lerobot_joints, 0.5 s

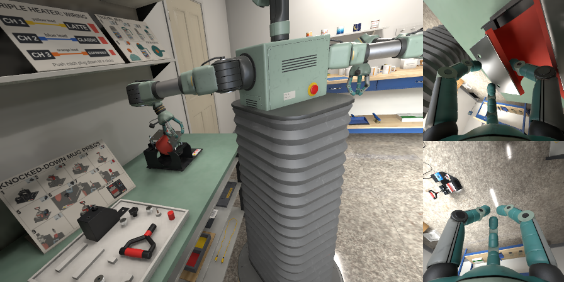R joints 92 129 -87 121 -128 117 136, 105 -587 1096, 0 0 -100, 100 -6 0, 14, tips 0 -15 147, 13 8 146, -13 7 146. L joints 84 53 -98 75 -101 107 28, 474 348 1011, -31 -30 -90, 65 63 -43, 55, tips 0 39 146, 28 -17 145, -28 -21 145. Torso joints 489. Base. Camera -588 534 1372, 87 -32 -38, -39 -91 -15
{"right_j1.pos": 92.4, "right_j2.pos": 129.2, "right_j3.pos": -86.9, "right_j4.pos": 121.2, "right_j5.pos": -127.8, "right_j6.pos": 116.7, "right_j7.pos": 136.3, "right_grip.pos": 10, "right_thumb_x.pos": 0.0, "right_thumb_y.pos": -15.3, "right_thumb_z.pos": 146.9, "right_index_x.pos": 12.8, "right_index_y.pos": 7.5, "right_index_z.pos": 146.4, "right_middle_x.pos": -12.9, "right_middle_y.pos": 7.5, "right_middle_z.pos": 146.4, "left_j1.pos": 84.4, "left_j2.pos": 53.1, "left_j3.pos": -97.6, "left_j4.pos": 74.5, "left_j5.pos": -101.2, "left_j6.pos": 107.4, "left_j7.pos": 28.4, "left_grip.pos": 39, "left_thumb_x.pos": 0.0, "left_thumb_y.pos": 39.0, "left_thumb_z.pos": 146.4, "left_index_x.pos": 27.6, "left_index_y.pos": -16.7, "left_index_z.pos": 145.1, "left_middle_x.pos": -28.2, "left_middle_y.pos": -21.4, "left_middle_z.pos": 145.4, "t1.pos": 489.5, "forward.pos": 0.0, "left.pos": 0.0, "turn_left.pos": 0.0}

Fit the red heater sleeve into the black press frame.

{"right_j1.pos": 92.3, "right_j2.pos": 128.7, "right_j3.pos": -86.6, "right_j4.pos": 121.7, "right_j5.pos": -128.0, "right_j6.pos": 117.2, "right_j7.pos": 137.1, "right_grip.pos": 10, "right_thumb_x.pos": 0.0, "right_thumb_y.pos": -15.2, "right_thumb_z.pos": 146.9, "right_index_x.pos": 13.2, "right_index_y.pos": 8.1, "right_index_z.pos": 146.7, "right_middle_x.pos": -13.3, "right_middle_y.pos": 8.1, "right_middle_z.pos": 146.7, "left_j1.pos": 78.1, "left_j2.pos": 50.9, "left_j3.pos": -97.3, "left_j4.pos": 68.5, "left_j5.pos": -100.6, "left_j6.pos": 101.8, "left_j7.pos": 26.4, "left_grip.pos": 40, "left_thumb_x.pos": 0.0, "left_thumb_y.pos": 37.2, "left_thumb_z.pos": 146.4, "left_index_x.pos": 31.2, "left_index_y.pos": -17.9, "left_index_z.pos": 145.9, "left_middle_x.pos": -31.7, "left_middle_y.pos": -18.4, "left_middle_z.pos": 146.5, "t1.pos": 489.1, "forward.pos": -0.6, "left.pos": -0.4, "turn_left.pos": 0.0}
